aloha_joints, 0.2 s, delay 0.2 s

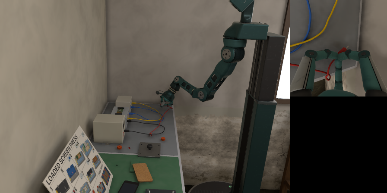R joints 51 24 79 33 -90 56, 461 -380 35, 33 -45 -83, -45 -85 28, 1, tips 0 -10 137, 5 3 134, -9 5 137. Torso joints 668. Base. Camera 489 1625 791, 5 -94 -33, -100 -6 3
[0.891, 0.416, 1.380, 0.584, -1.575, 0.975, 0.01, 0.000, -0.010, 0.137, 0.005, 0.003, 0.134, -0.009, 0.005, 0.137, 0.668, 0.000, 0.000, 0.000]

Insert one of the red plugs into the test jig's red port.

[0.913, 0.565, 1.313, 0.620, -1.714, 0.908, 0.00, 0.000, -0.004, 0.133, 0.002, 0.001, 0.133, -0.002, 0.001, 0.132, 0.668, 0.000, 0.000, 0.000]
